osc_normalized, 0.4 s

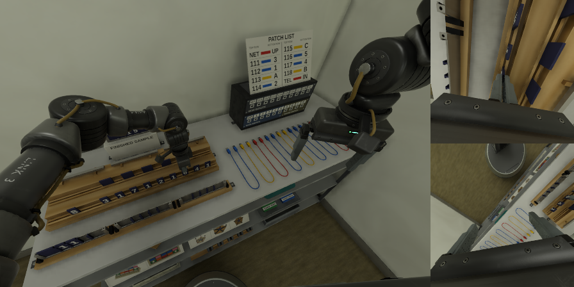R 350 -264 405, 0 0 -100, 30 95 0, 110. L 573 106 82, 0 0 -100, 94 34 0, 4. Camera 130 -5 710, 68 -4 -73, -6 -100 0

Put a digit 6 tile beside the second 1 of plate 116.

[0.000, 0.000, 0.000, 0.000, 0.000, 0.000, -1.00, -0.130, 0.179, 0.272, 0.000, 0.000, 0.000, 1.00]
